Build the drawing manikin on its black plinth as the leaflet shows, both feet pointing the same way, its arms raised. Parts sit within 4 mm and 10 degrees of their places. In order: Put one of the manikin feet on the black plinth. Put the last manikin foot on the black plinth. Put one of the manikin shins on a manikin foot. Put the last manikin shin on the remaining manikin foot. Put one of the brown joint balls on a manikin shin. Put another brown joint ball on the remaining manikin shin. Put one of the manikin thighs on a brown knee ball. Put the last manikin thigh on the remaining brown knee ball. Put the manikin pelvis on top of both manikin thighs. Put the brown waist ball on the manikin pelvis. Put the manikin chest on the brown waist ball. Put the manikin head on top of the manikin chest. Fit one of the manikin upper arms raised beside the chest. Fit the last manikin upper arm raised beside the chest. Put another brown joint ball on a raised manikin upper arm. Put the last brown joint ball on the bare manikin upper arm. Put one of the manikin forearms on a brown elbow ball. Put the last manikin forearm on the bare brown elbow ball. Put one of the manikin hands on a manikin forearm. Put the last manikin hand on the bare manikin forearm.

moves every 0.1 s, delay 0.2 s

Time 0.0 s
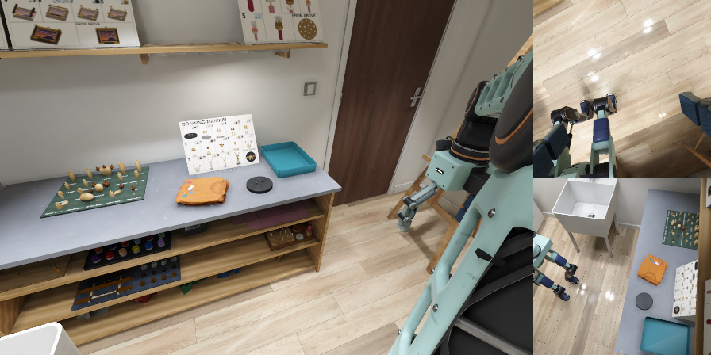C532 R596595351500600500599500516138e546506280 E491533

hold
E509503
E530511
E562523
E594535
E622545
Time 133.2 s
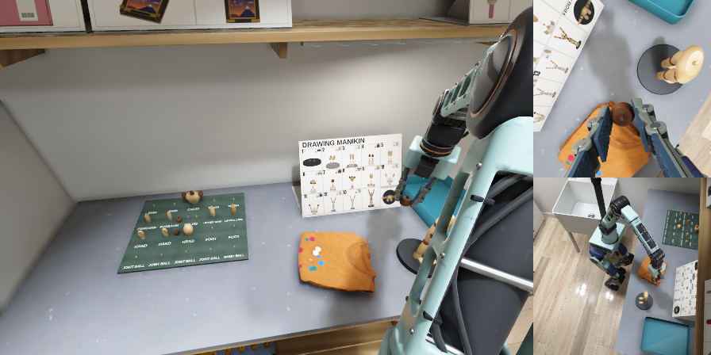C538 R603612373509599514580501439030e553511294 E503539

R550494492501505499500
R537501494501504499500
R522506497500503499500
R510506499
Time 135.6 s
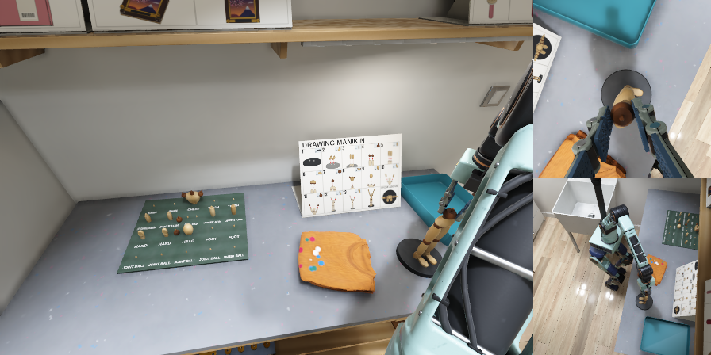C538 R628617365512598513573500432030e564515296 E503539

hold
R500501500500500500511
hold
hold
hold
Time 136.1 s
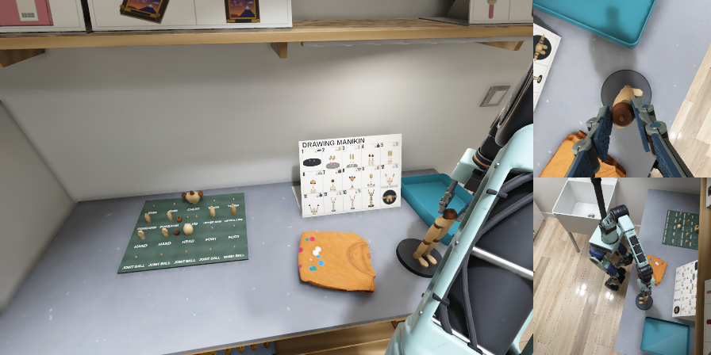C538 R628617364512598513573500432032e564515296 E503539

hold
hold
R500488500
R497477501500499500500
R486470504501496501500
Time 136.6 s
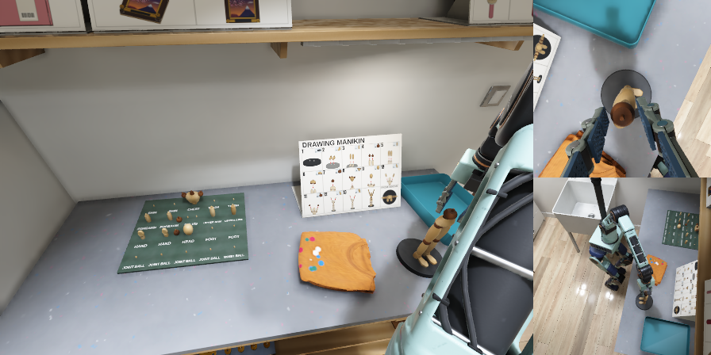C538 R628617364512598513573500432041e564515296 E503539

R473471509503492501500
R460484513503492500500
R450497515502493500540
R446507517502494501540
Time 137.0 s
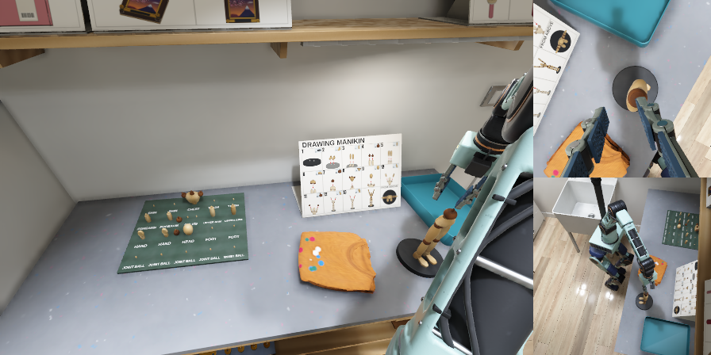C538 R620605367510598517578503438041e560512292 E503539

R448510516502494501540
R449511515502494500540
R448511515502494500537
R446511516502494501500
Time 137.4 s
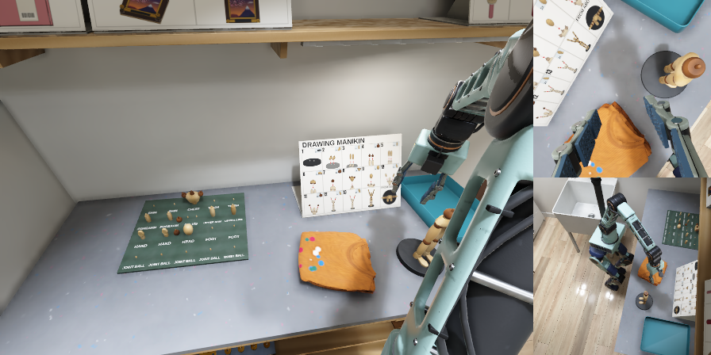C538 R597608374508598520584504445069e552508288 E503539

R447511516502493501500
R449510516502493500500
R448510516502494500500
R447511516502494500500
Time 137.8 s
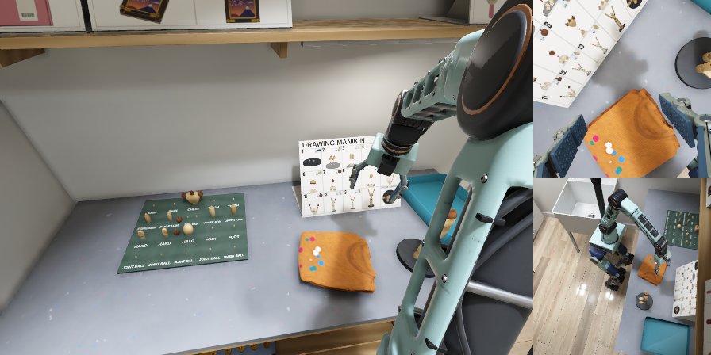C538 R574612380506597524589506454099e546507288 E503539

R448511516503494500500
R447511516503493500500
R448511516503493500500
R447511517503494500500
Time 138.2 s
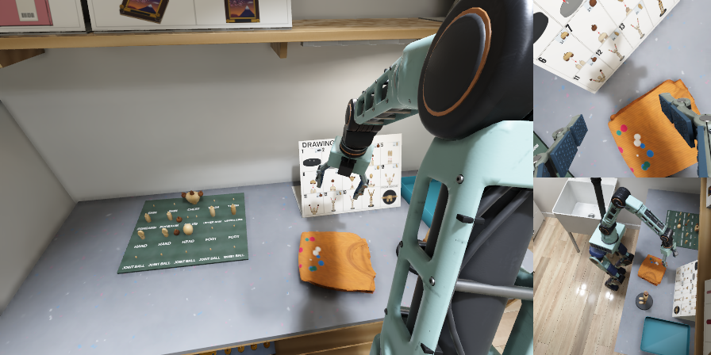C538 R551617387504596528592507462099e540508291 E503539

R447511516503494500500
R447511516503494500500e488508514
R447511516503494500500
R448510516503493500500
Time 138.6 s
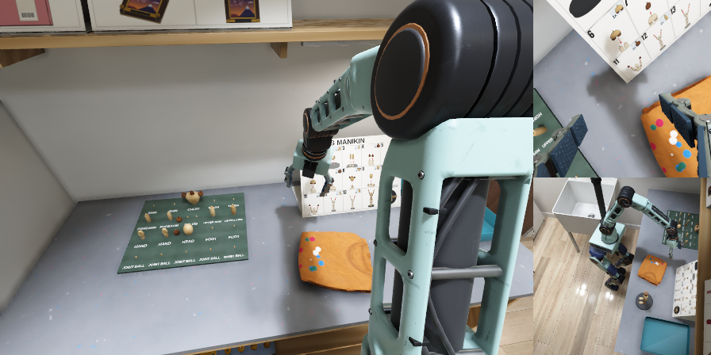C538 R528622394502595532596507471099e534510296 E503539

R447510516503493500500
R448511516503494499500
R448511516503494499500
R447511516503494499500
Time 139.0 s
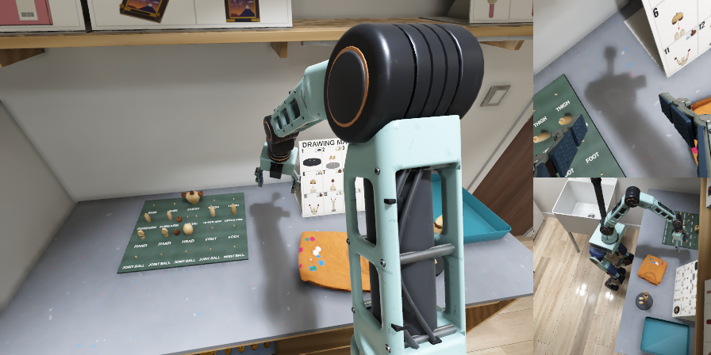C538 R505626401500594535598507481099e527514303 E503539

R447511516504494500500
R448511516504494500500
R449510516503494499500
R448510516503493499500
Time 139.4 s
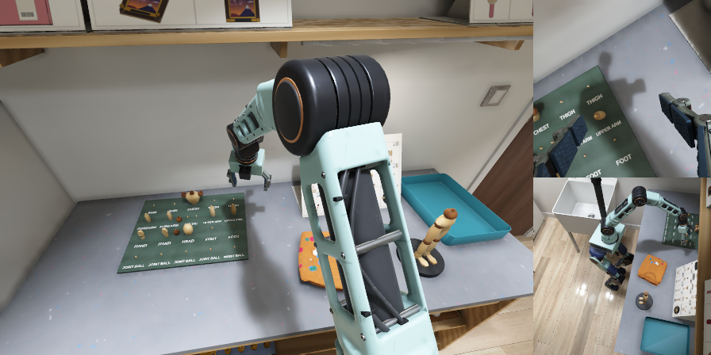C538 R482631408498592539599507490099e516522310 E503539

R447511516504493499500
R447511516504494499500
R447511517504494499500
R447511517504495499500
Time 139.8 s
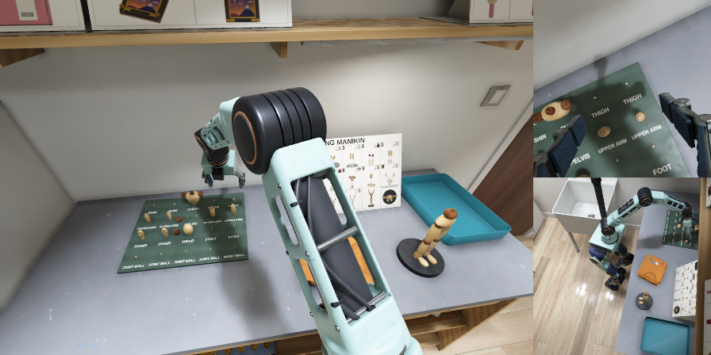C538 R459636415496590543600505500099e503532316 E503539

R447512516503495500500
R448515515503494500500
R454517515504495499500
R465518511504496499500
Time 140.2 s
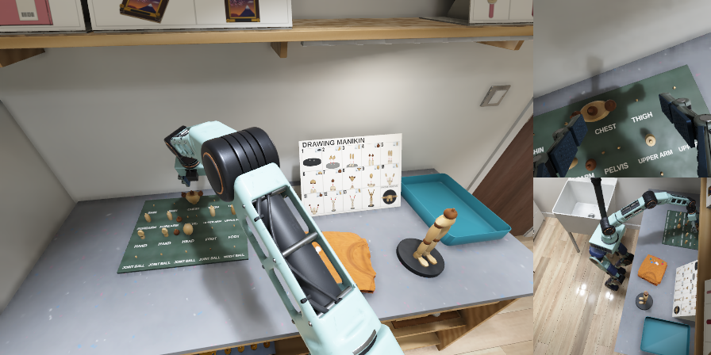C538 R436641421494589546600503507099e491548321 E503539

R480516507503496500500
R493509504
hold
hold
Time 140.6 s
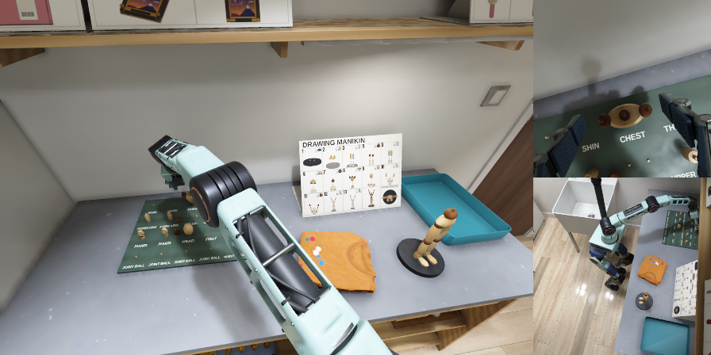C538 R423648425493587549599501513099e482566324 E503539

R500499500500500500500
hold
hold
R500509501
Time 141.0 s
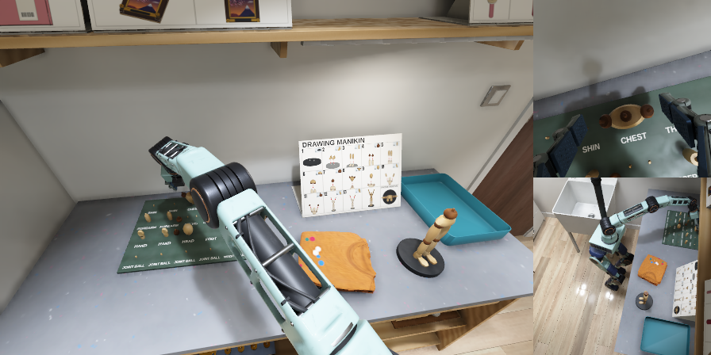C538 R423648425492587549599501513099e482566324 E503539

R500518501
R501523501500500499500
R500522500
R500517500
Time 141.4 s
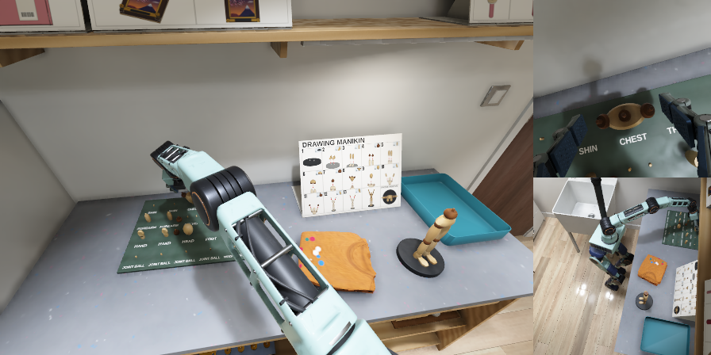C538 R423653425493587549599501513099e482569325 E503539

R500510500
R500504500
hold
hold
